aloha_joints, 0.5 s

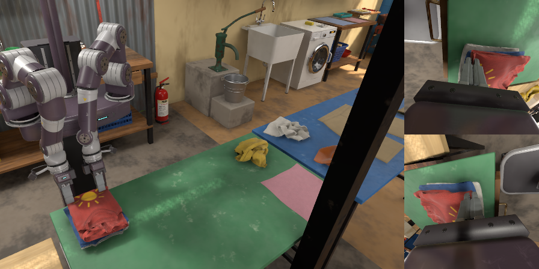R joints -14 37 47 121 6 -44 -81, 296 -147 869, 31 0 -95, -95 0 -31, 5. L joints -51 3 96 64 -73 14 32, 300 -25 868, 31 -1 -95, 95 -1 31, 6. Torso joints 810. Base. Camera 1203 -265 1709, -64 54 -55, 61 79 6
[-0.894, 0.060, 1.680, 1.113, -1.274, 0.249, 0.553, 0.06, -0.244, 0.649, 0.828, 2.116, 0.107, -0.764, -1.411, 0.05, 0.810, 0.000, 0.000, 0.000]

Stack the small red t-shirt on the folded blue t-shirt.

[-0.892, 0.078, 1.684, 1.098, -1.288, 0.246, 0.565, 0.00, -0.241, 0.808, 0.637, 2.220, 0.098, -0.833, -1.403, 0.00, 0.813, 0.000, 0.000, 0.000]
